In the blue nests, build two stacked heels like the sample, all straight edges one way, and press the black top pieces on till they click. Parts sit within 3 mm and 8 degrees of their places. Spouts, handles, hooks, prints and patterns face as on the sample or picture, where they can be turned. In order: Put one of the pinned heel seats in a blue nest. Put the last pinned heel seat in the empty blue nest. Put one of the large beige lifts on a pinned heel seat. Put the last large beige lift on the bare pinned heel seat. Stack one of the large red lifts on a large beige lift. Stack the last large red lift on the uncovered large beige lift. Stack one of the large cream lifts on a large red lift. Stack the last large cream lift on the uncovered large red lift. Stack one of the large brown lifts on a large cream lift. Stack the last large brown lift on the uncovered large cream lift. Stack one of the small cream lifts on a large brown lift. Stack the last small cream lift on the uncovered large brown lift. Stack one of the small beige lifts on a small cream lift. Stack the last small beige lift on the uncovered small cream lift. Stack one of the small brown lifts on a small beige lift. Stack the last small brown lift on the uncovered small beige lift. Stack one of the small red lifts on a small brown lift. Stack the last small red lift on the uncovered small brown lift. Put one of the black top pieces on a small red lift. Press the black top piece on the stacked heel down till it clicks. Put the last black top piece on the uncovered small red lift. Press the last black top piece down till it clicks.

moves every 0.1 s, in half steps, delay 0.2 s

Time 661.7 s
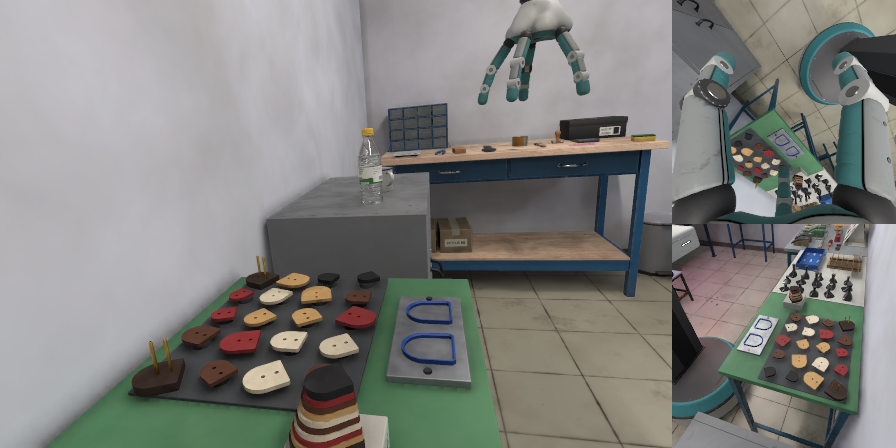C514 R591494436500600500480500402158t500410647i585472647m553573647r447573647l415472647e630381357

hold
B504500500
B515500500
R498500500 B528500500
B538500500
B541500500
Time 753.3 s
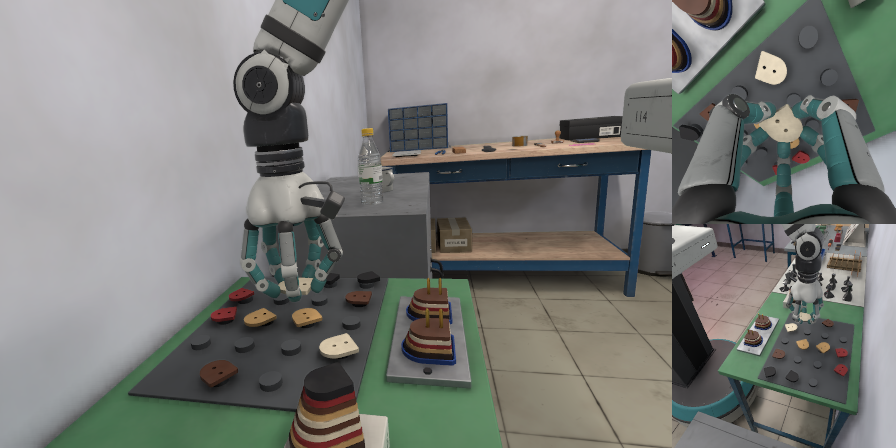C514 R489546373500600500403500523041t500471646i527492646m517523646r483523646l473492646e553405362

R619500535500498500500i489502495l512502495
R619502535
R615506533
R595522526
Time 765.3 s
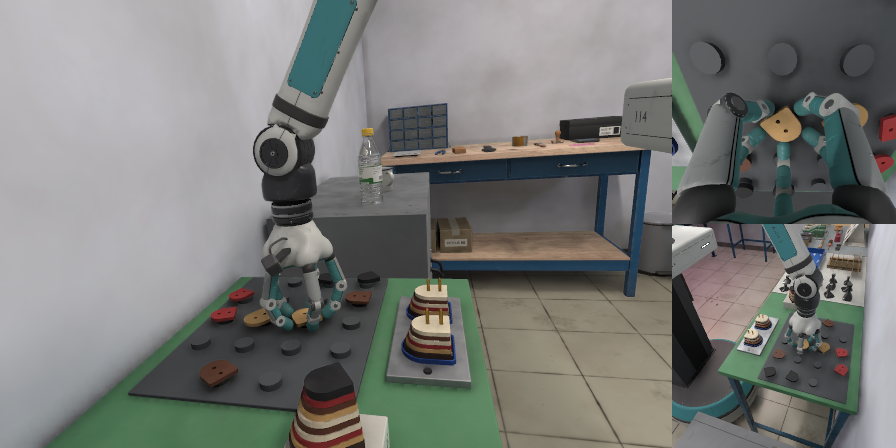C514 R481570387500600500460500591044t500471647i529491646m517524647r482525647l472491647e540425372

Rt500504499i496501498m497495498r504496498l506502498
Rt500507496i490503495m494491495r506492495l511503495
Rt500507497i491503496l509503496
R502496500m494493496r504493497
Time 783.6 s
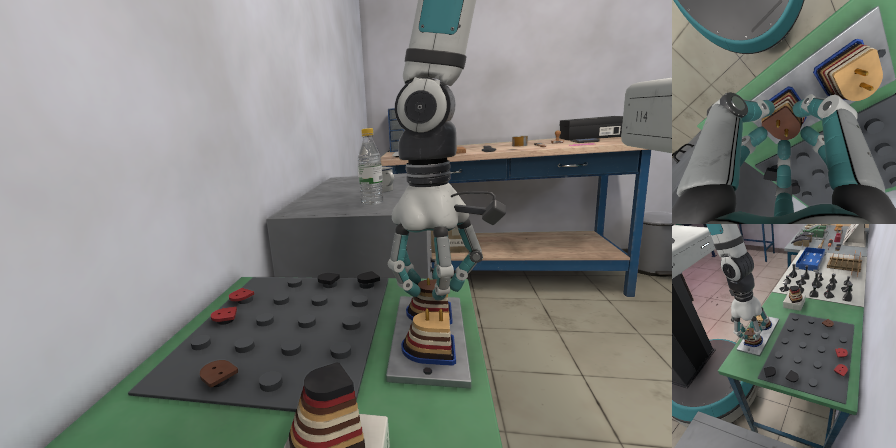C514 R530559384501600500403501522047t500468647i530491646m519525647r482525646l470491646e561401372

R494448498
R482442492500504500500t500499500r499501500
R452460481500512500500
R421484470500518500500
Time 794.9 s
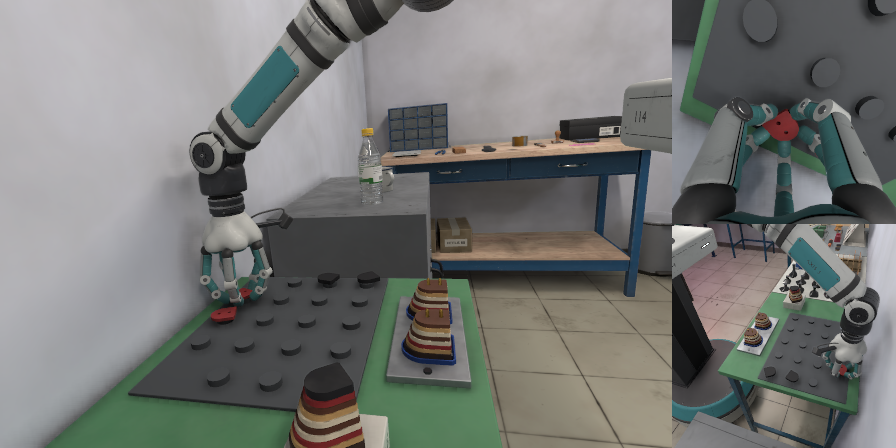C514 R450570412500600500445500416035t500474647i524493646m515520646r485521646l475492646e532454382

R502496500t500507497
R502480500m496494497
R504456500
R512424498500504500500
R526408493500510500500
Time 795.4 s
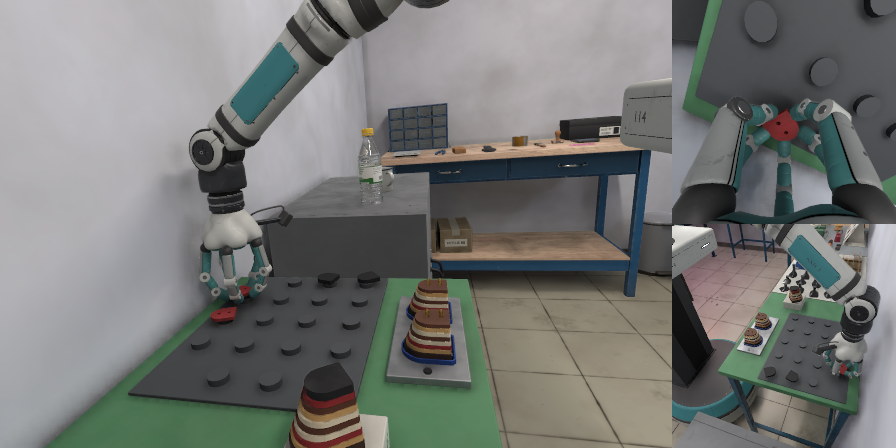C514 R450564412500600500445500417035t500474647i523493646m515520646r485521646l475492646e533450381

R554424483500522500500
R581452474500532498500t500509496i490502496m494492496r506490495l511503496
R601476466500542498500t500508496i491501496m495494496r505491495l509502496
R615488461500548500500t500509496i490502496m494493496r506490495l511503496
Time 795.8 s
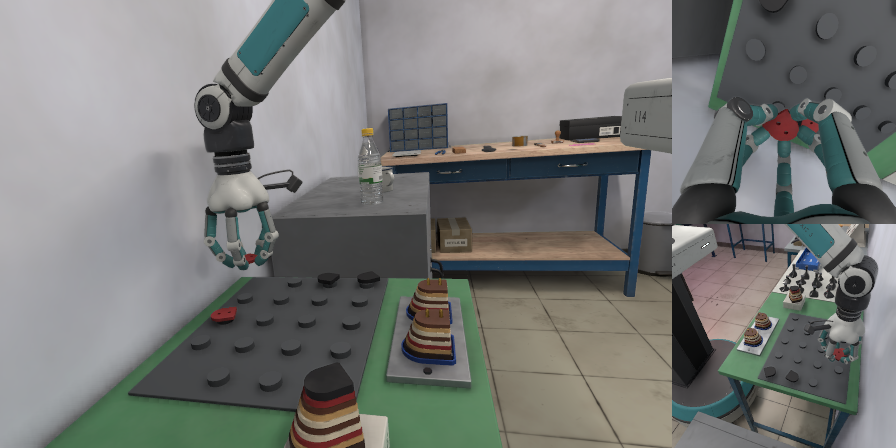C514 R460551409500600500433500425035t500474647i523493646m515520646r485521646l475492646e539430379

R625498459498550500500t500510496i488502495m493492495r507489495l512503495
R627498459498552498500
R625500459500552498500
R625500457500552498500r507489494l512503494
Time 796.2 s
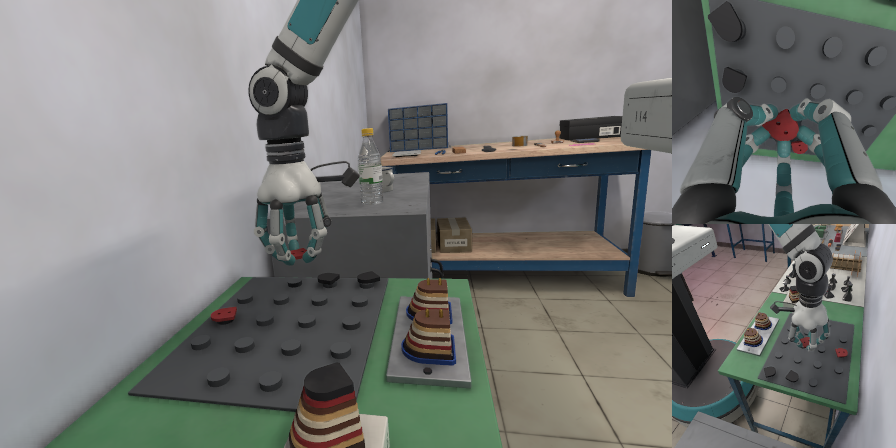C514 R489549399499600500409500459035t500474647i523493646m514520646r485521646l475492646e551412375

R627500457498550498500
R625498459498550498500
R619498461500550498500
R613500463500546498500
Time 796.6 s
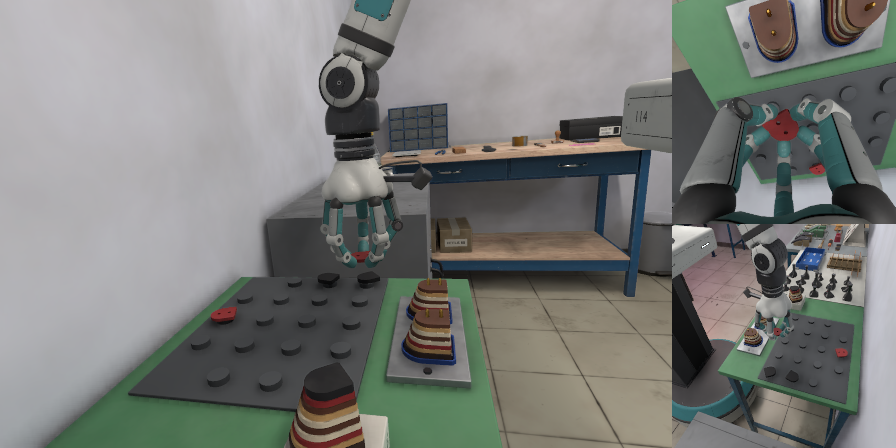C514 R512549391500600500400500491034t500474647i523493646m514520646r485521646l475492646e562400371

R585506472500534500500
R550516485500520500500i489501495m494493496r506490495l511502495
R520522494498510498500t500509496i490501496m495494497r505491496l510502496
R506522498t500507497i492500497m497495498r504493497l509501497
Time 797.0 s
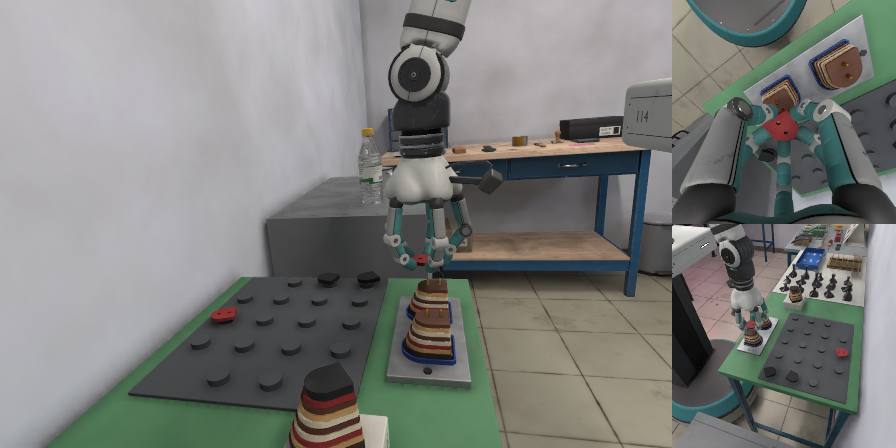C514 R530552384500600500402500518034t500474647i523493646m514520646r485521646l475492646e568395369

R502516500t500508497
Rr505492496l509502496
hold
hold
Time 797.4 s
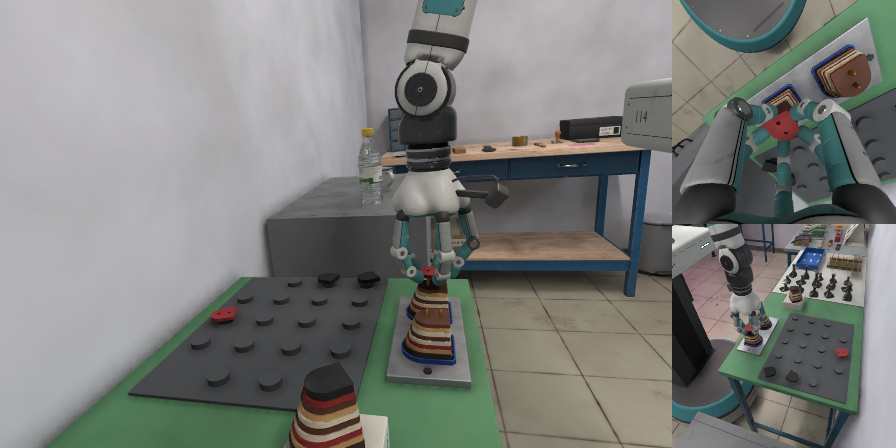C514 R530555384500600500402500519035t500474647i524492646m515520646r485521646l475492646e565397370

R502502500
R502508500
R502510500
R502508502
R502506502
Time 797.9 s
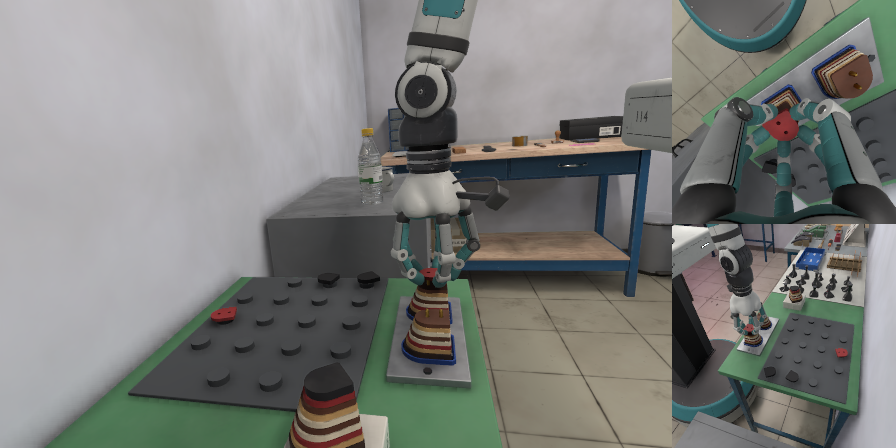C514 R531556384500600500402501519035t500474647i524492646m515520646r485521646l475492646e564398371

R502506500t500506497i494501497m497497498r503494497l507501497
R502506500t500502499i498500499m499499499r501498499l502500499
R502506500t500499500i501500500m501500500r500501500l499500500
hold
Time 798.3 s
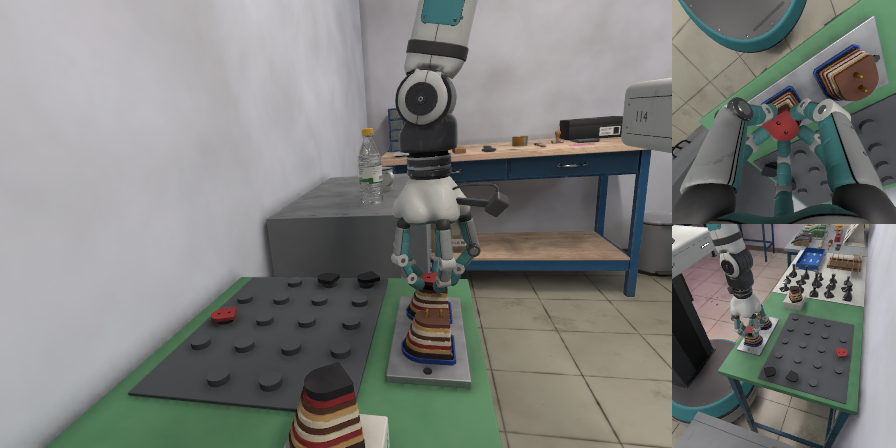C514 R530558384500600500402500519035t500474647i524492646m515520646r485521646l475492646e563399371

Rt500499500m501501500r499501500
Rt500499500i501499500l499500500
Rt500497500i503499500m502503500r498502500l497499500
Rt500496500i504498500m502504500r497504500l495498500
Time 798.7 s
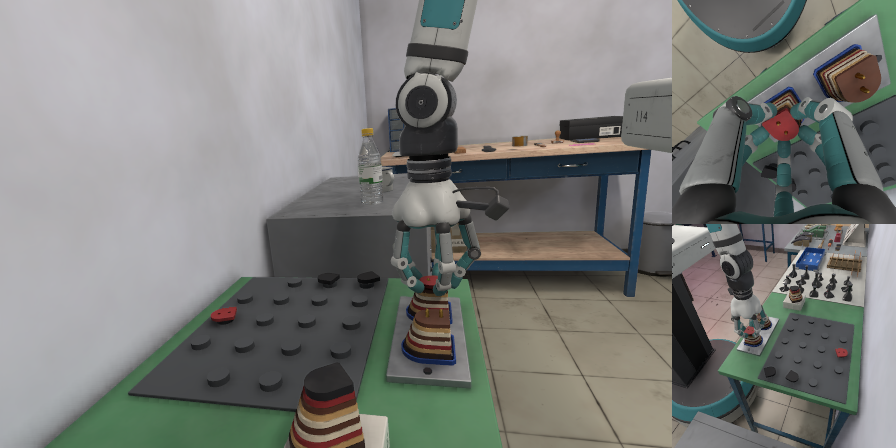C514 R530558384500600500402500519039t500472647i525492647m516521646r484522646l474492646e562400372

Ri503499500m502503500l497499500
R500496502i502499500r499501500l499499500
R500482502
R502464500i501500500m500501500
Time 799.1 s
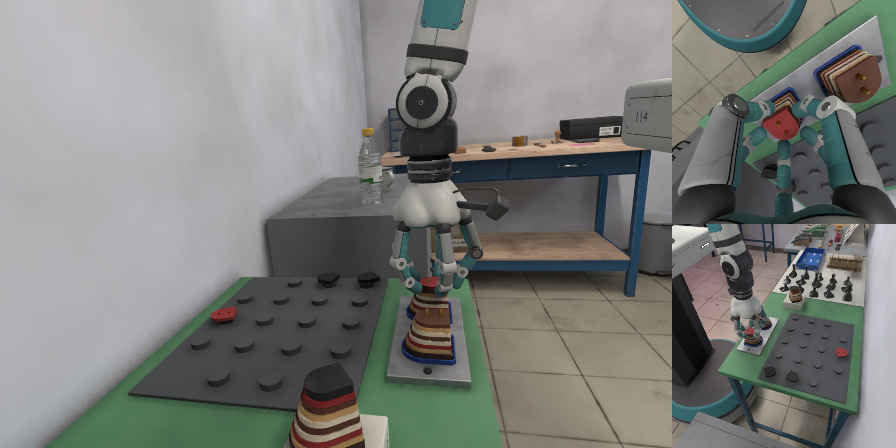C514 R531558384500600500402500519047t500468647i529490647m518524646r481526646l470491646e562400372

R496454500500498502500t500499499i502500500m501502500r500501500l499500500
R482452502
R448466507500494500500
R412484512500490500500
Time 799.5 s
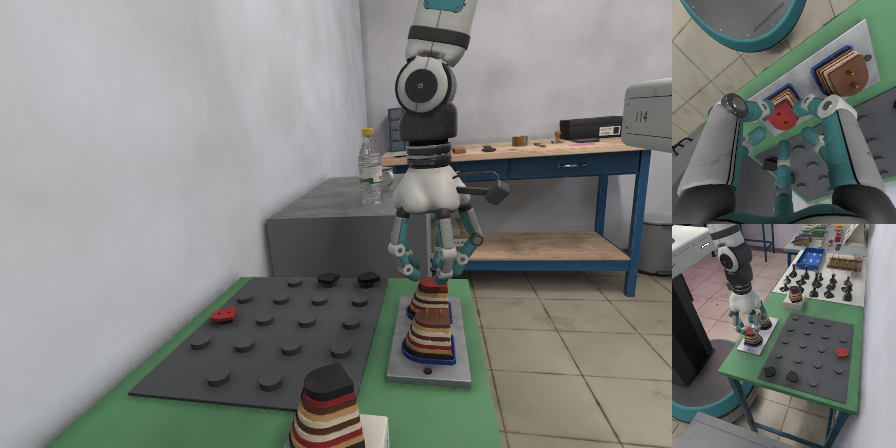C514 R530551384500600500402500518048t500468647i530490647m519526646r481526646l470490646e569395369

R388498515500488498500
R378500515500488500500
R374500515500486502500
R374498515500486502500
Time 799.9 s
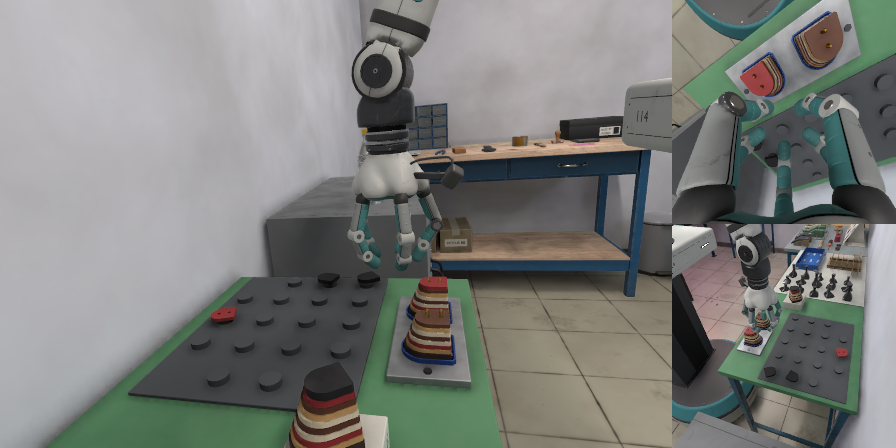C514 R510548387501600500401501511049t500467646i531490647m519526646r481526646l469490647e560401369

R374498515500486500500
R374502515500486502500
R374516517500486502500
R374534517500488502500
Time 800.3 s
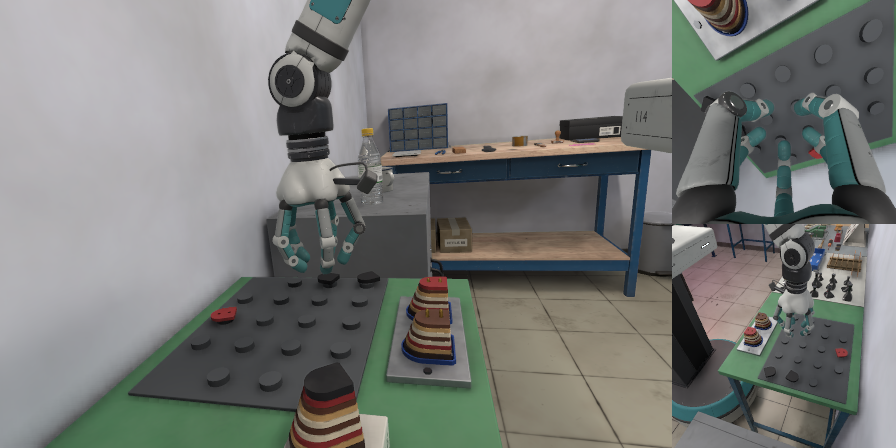C514 R483548390501600500400501500049t500467646i531490647m519526646r481526646l469490647e548413370

R384548515500488502500
R396554512500490502500
R418546510500492504500
R448530507500494504500
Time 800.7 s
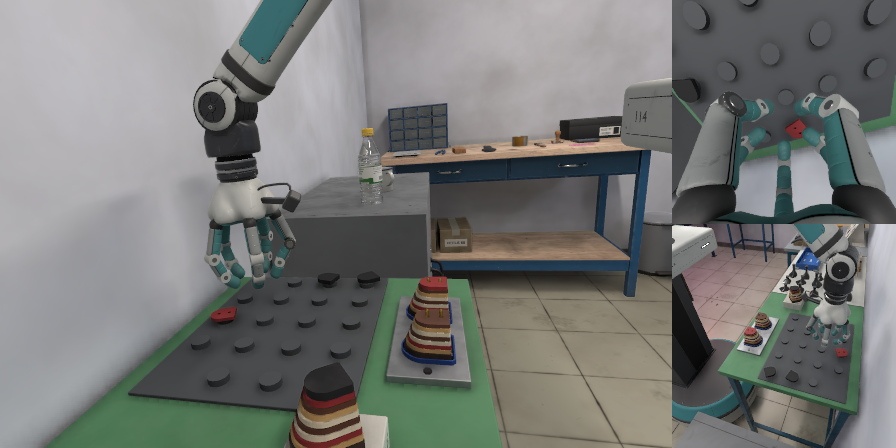C514 R454558393501600500400501490049t500467646i531490647m519526646r481526646l469490647e534436372

R474514505
hold
hold
hold
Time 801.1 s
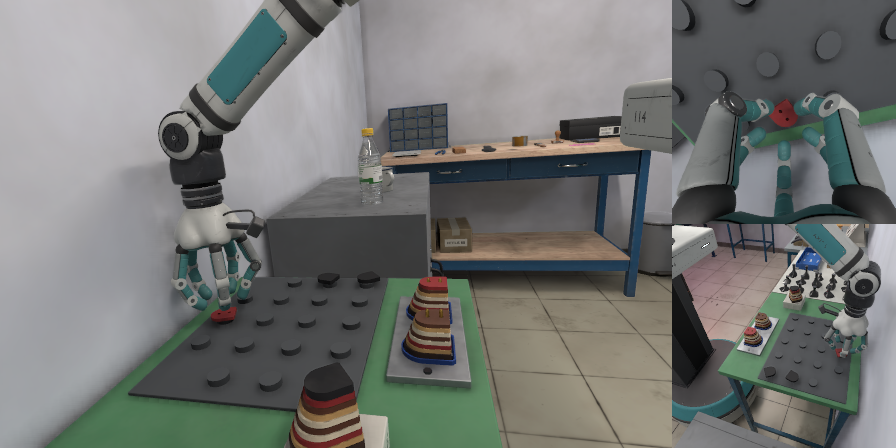C514 R446562394500600500401500488049t500467646i531490647m519526646r481526646l469490647e531446373

R502500502
hold
hold
hold
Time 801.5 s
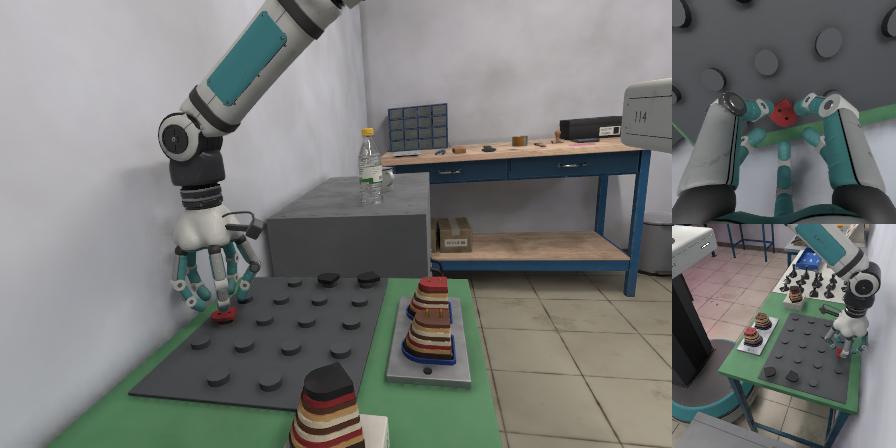C514 R446563394500600500401500488049t500467646i531490647m519526646r481526646l469490647e531446373

R502514500500498500500
R502528500
R502532500
R502524500t500501500i498500500m499499500r501499500l502500500
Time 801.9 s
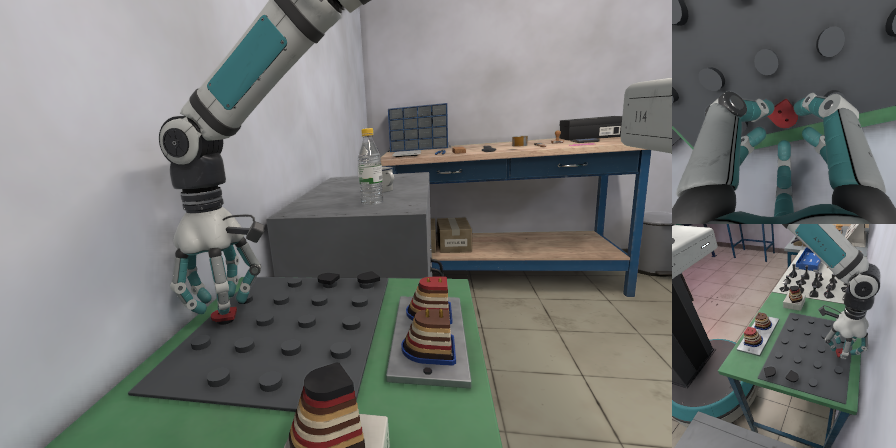C514 R446567394500600500401500487049t500467646i531490647m519526646r481526646l469490647e530449373

R502514500t500504500i495501500m497496500r503496500l505501500
R502504500t500508500m495494500r505493500
Rt500504500i495502500m497496500r502496500l505502500
Rt500504500i495502500m497496500r503496500l505502500
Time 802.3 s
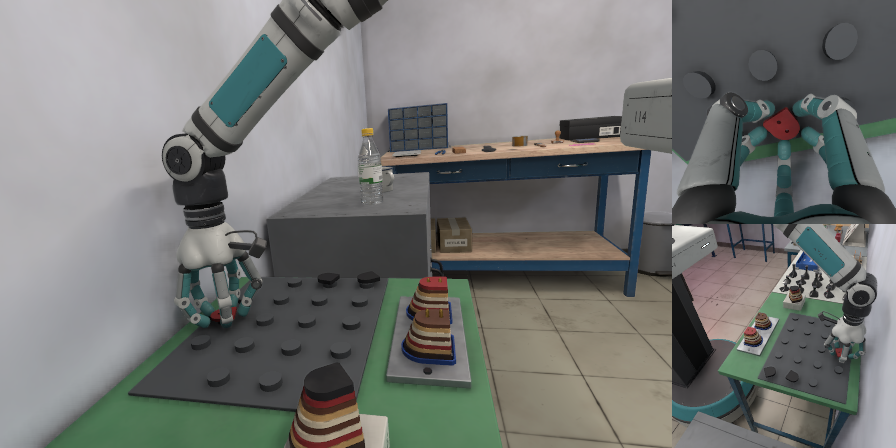C514 R446570394500600500401500487039t500473646i527491647m516522646r484522647l473491647e530451373

R502498502t500499500i495502500m500499500r500499500l505502500
Rt500502499i496501498m498497498r503496498l503501498
Rt500506498i492502496m495493496r506492496l507502496
Rt500510496i487504493m492489494r508489493l512504493
R502496500t500509496
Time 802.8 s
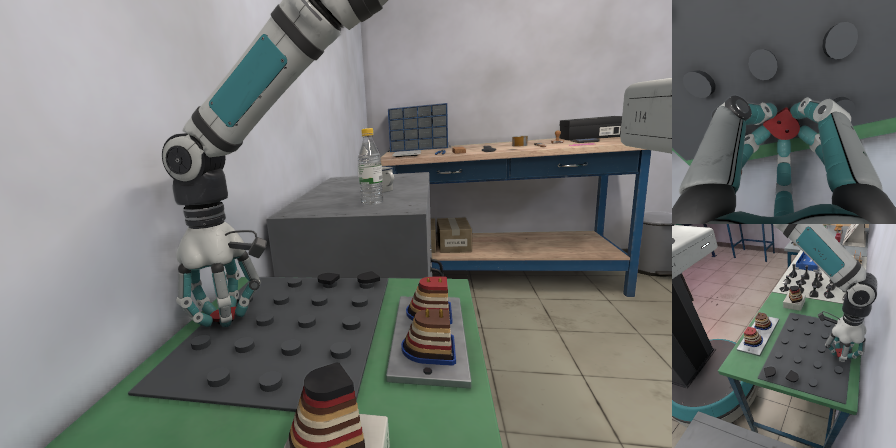C514 R446570394500600500401500487037t500473646i525492647m515521646r485521647l475492647e530451373

R502480500m493491495r507490495l511503495
R506458500r507491495
R518428494500502500500
R538410485500504500500
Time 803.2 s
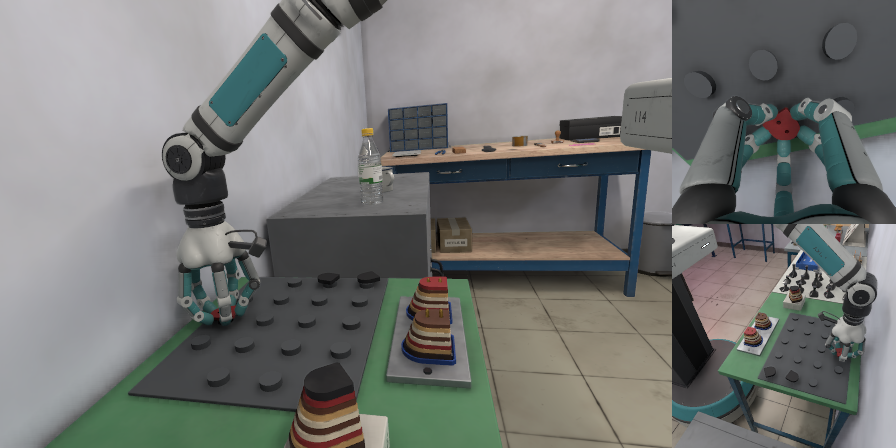C514 R447566394500600500401500487034t500474646i524493646m515520646r485520646l476493646e530448373

R565420474500508500500
R589448464500512500500
R605474456500514498500
R613488453500514498500
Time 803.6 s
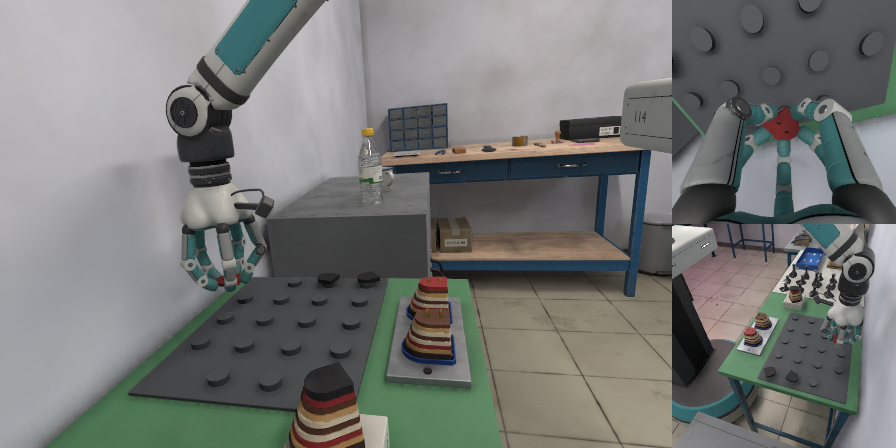C514 R457551390499600500400499491034t500474646i524493646m515520646r485520646l476493646e539426370

R619498451500514498500
R621500451498516498500
R619500451498516498500
R619498453500514498500
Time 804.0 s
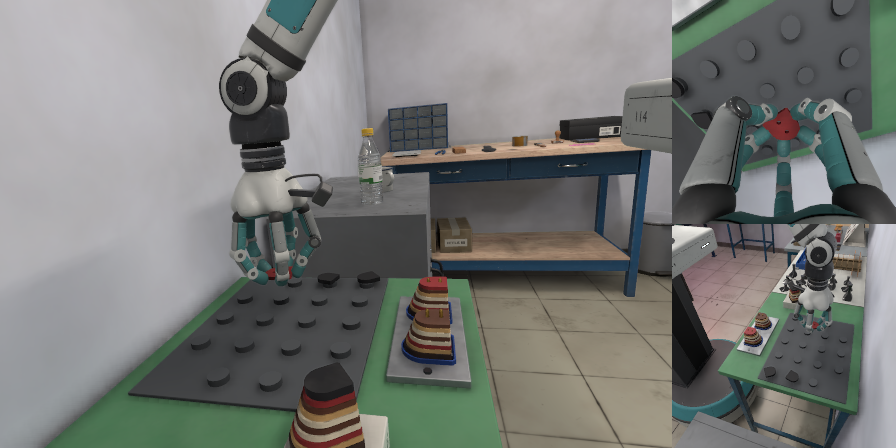C514 R484549378500600500400500504034t500474646i524493646m515520646r485520646l476493646e549410365

R619498453500514500500
R619498451500514500500t500509496i488502495l511501496
R613498455498514498500
R603500460498514498500
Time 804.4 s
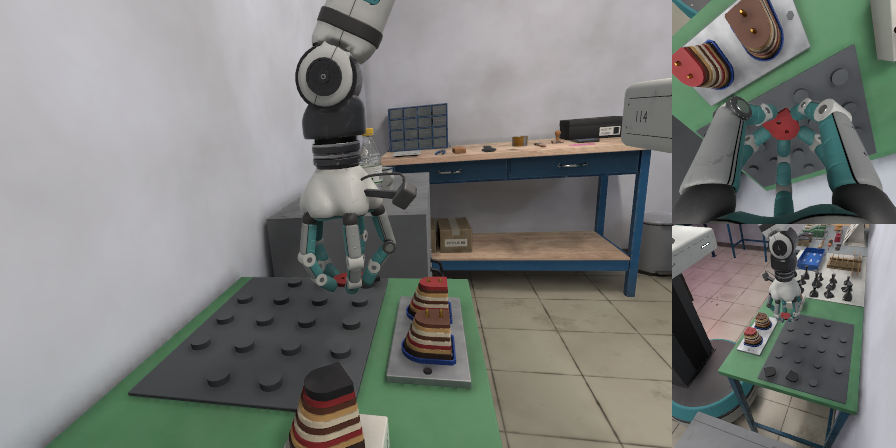C514 R508549367499600501401499514034t500474646i524493646m515520646r485520646l476493646e560399359

R573508472500510498500
R540518485
R516522494
R506520500498500500500
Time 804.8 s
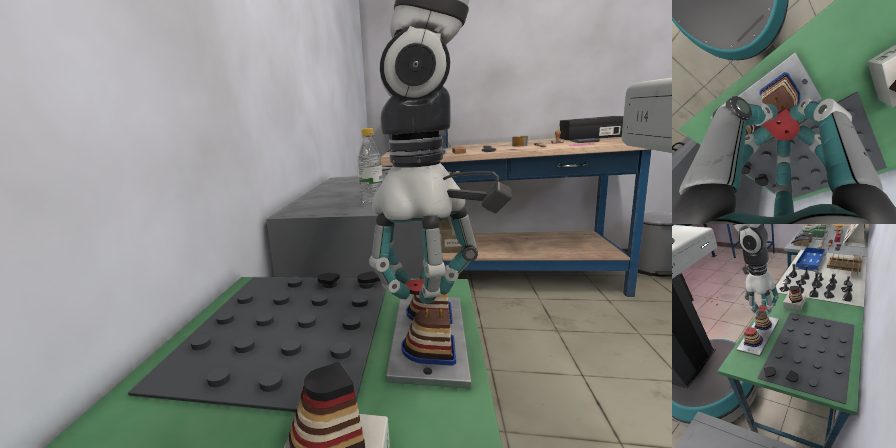C514 R524551361500600501402500522034t500474646i524492646m515520646r485520646l476492646e565395356

R502514502
hold
hold
hold
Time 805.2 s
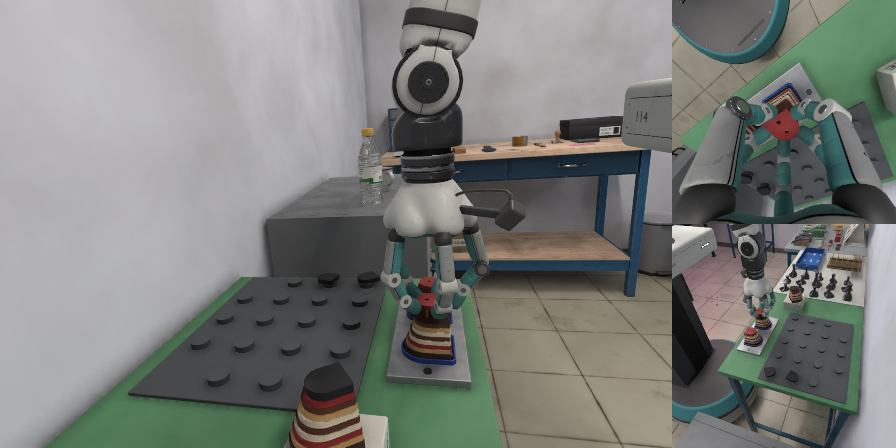C514 R525555361500600500402500522034t500474646i524492646m515520646r485520646l476492646e562397357

R504502500500502500500
R502506502
R502508502
R502508502
R502508500
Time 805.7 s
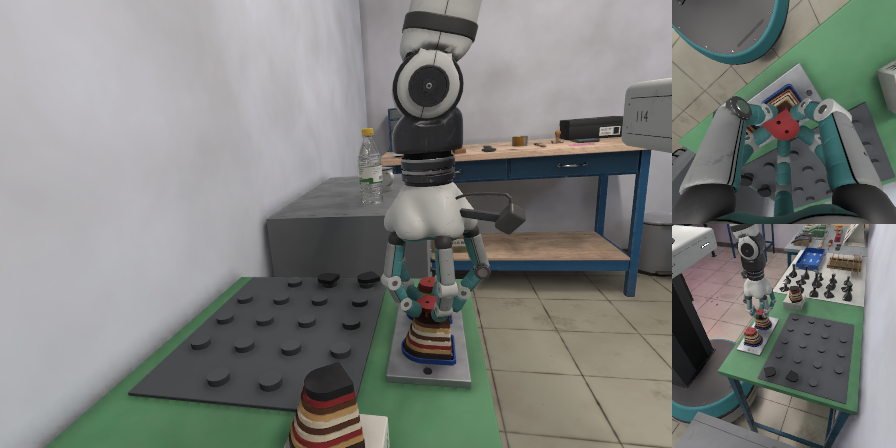C514 R525556361500600500403500522034t500474646i524492646m515520646r485520646l476492646e561398357

R502508500t500507496i491501496m495493496r506493496l508502496
R502506502t500502499i497500499m498498499r502498499l503501499
R502504502t500499500i501500500m500501500r500501500l499500500
Rm500501500
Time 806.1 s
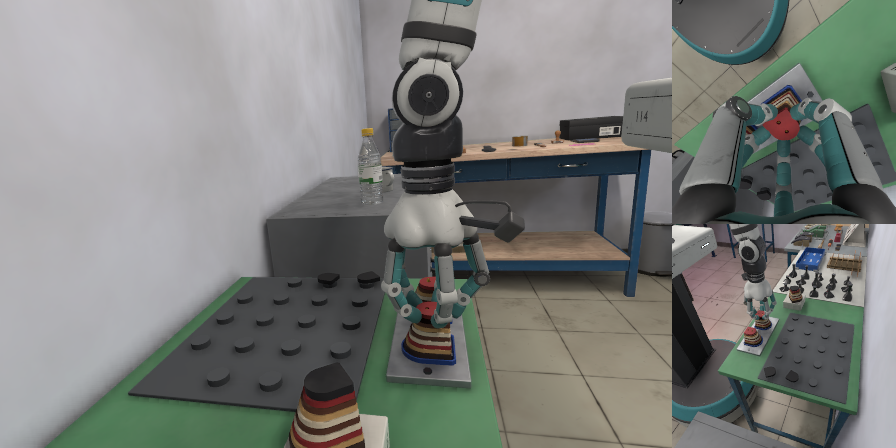C514 R525558361500600500403500522035t500473646i525492646m515520646r485520646l476492646e559399357

Rm500501500r500501500
Rt500499500i501500500m501501500r499501500l499499500
Rt500497500i503499500m502502500r498502500l497499500
Rt500497500
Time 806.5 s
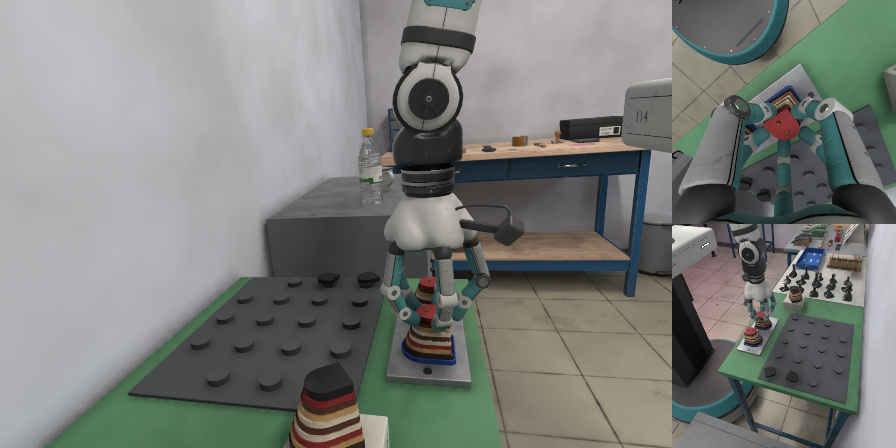C514 R525558361500600500403500522039t500472646i526492647m516522646r484522646l474492646e559399357

Ri503499500m501502500r498503500l497499500
R502496502i502499500m501502500
R502478502
R502460502t500498500i502499500m502502500r499502500l498499500
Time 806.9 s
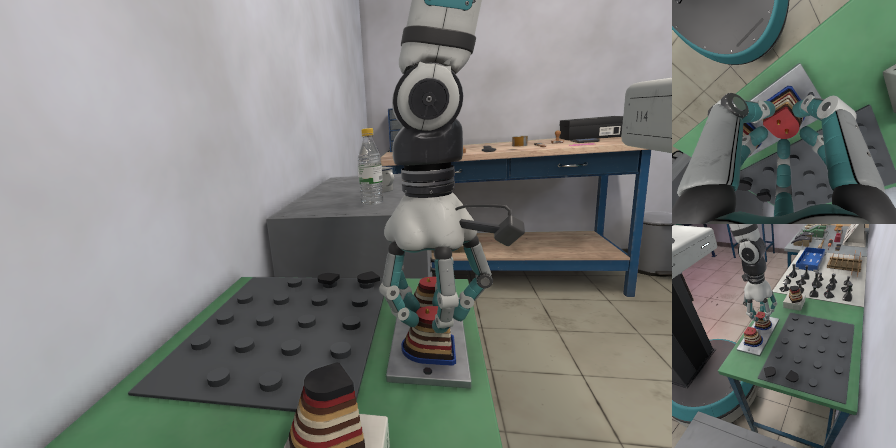C514 R525558361500600500403500522045t500469646i529491647m518524646r482525646l471491646e559399357

R498452512500496500500t500496500i504499500m503504500r498504500l496499500
R493454530500492500500i503499500r498503500
R481472564500482500500
R470490599500472500500
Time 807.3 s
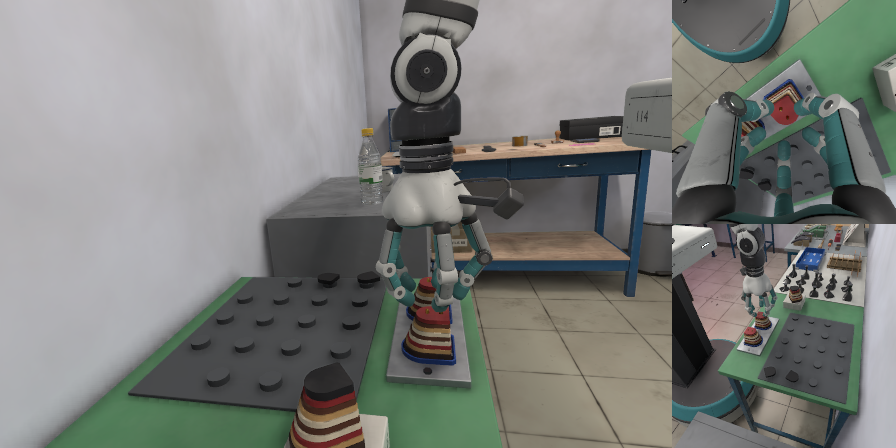C514 R524549363500600500402500520052t500466646i532490647m520527646r480527646l468490646e567394358

R465500621500466500500
R463502627500462500500
R463514629502462500500
R461530627502462500500
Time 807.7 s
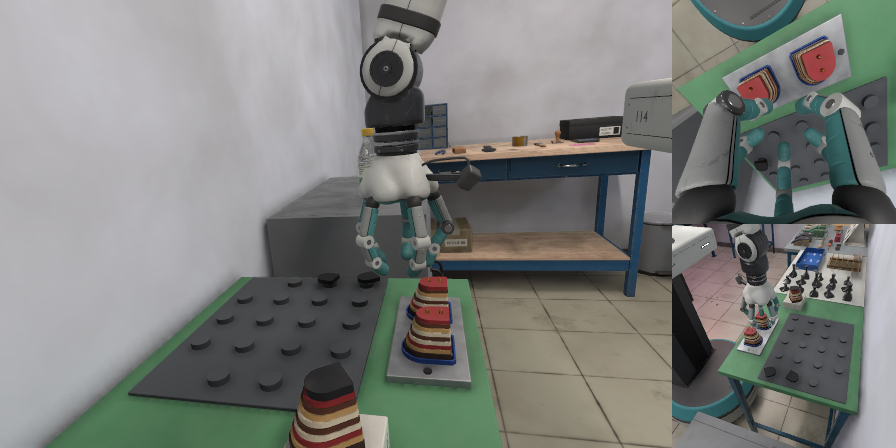C514 R517548387500600499400500496054t500465646i533490647m521528646r480528646l467490647e565397370

R463550623502462500500
R467560613502466502500
R478548581502476502500
R487528544502486500500
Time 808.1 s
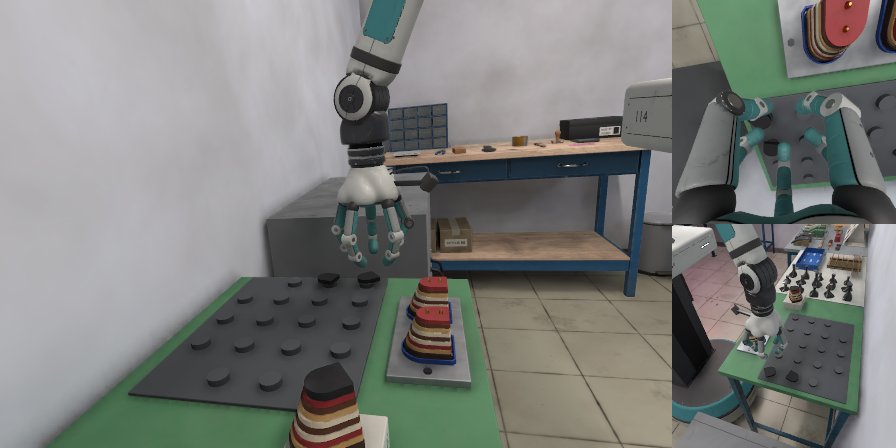C514 R509558413500600499405500469054t500465646i533490647m521528646r480528646l467490647e557410385

R494512516
hold
hold
R502500498
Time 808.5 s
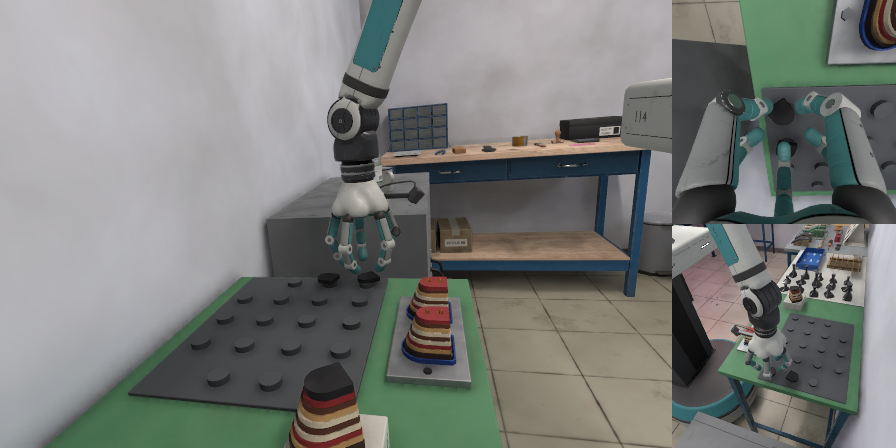C514 R507562419501600500407500463054t500465646i533490647m521528646r480528646l467490647e555414389

hold
hold
hold
R502514500
R500530500500498502500
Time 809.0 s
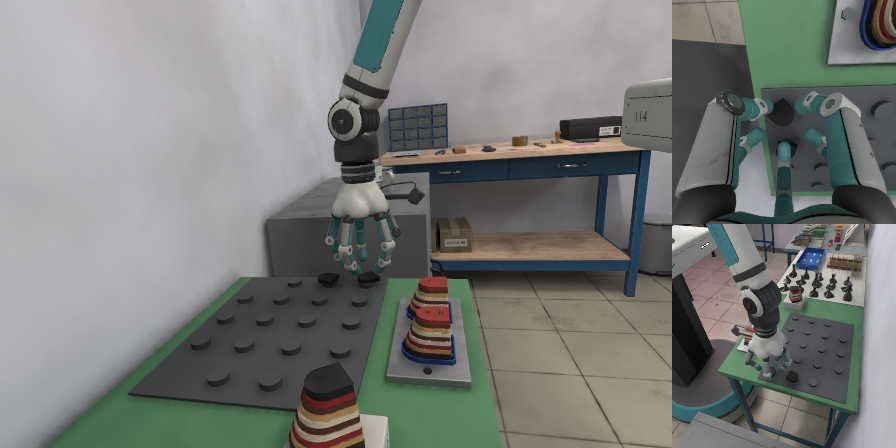C514 R507562419500600500407500464054t500465646i533490647m521528646r480528646l467490647e555414389

R500532500
R500524500t500501500i498500500m500499500r501499500l502500500
R502514500500500500500t500505500i495501500m497497500r503496500l505501500
Rt500508500i492503500m495494500r505493500l508502500
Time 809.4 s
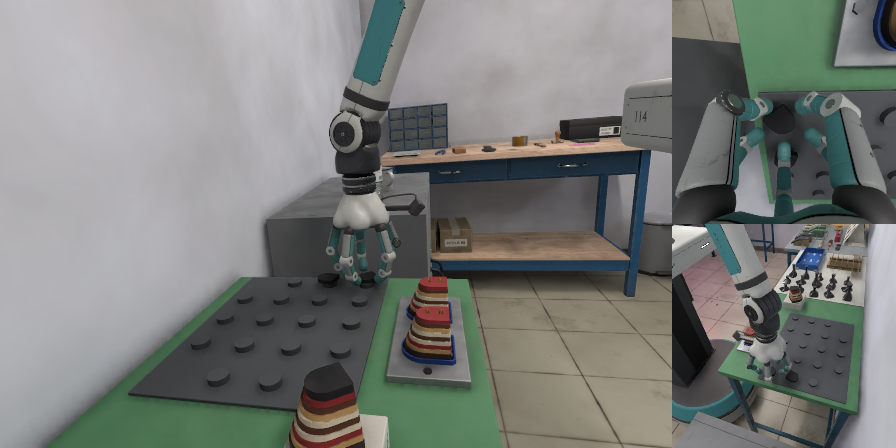C514 R507568419500600500407500463053t500465646i533490647m521528646r480528646l467490647e552418390

R502500500t500510500i490503500m494492500r506491500l510503500
Rt500504500i495502500m494492500r503496500l505502500
Rt500504500i495502500m498496500r503496500l505502500
Rt500499500i499500499m498496500r500500499l501500499
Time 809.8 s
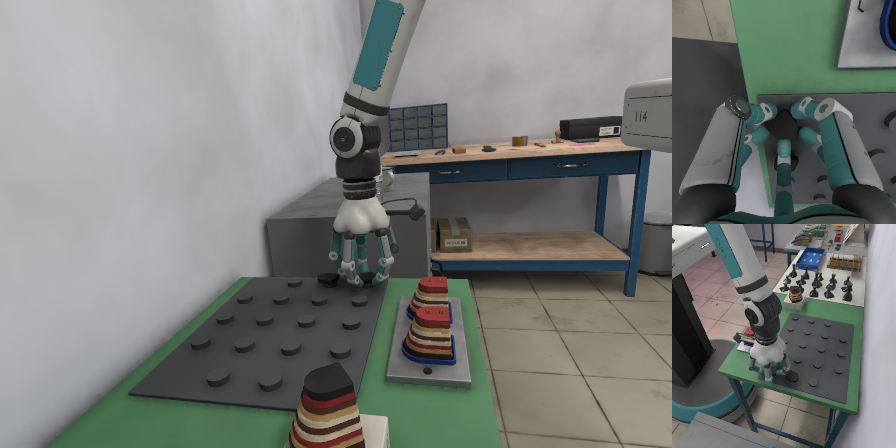C514 R507569419500600500407500463036t500474647i524492647m515521646r485521647l475492647e552419391

Rt500504498i494502497m498497498r503495497l506502497
Rt500507497i489503495m494493496r506491495l510503495
Rt500510496i486504494m493490494r508489494l514504494
Ri487504494m493491494
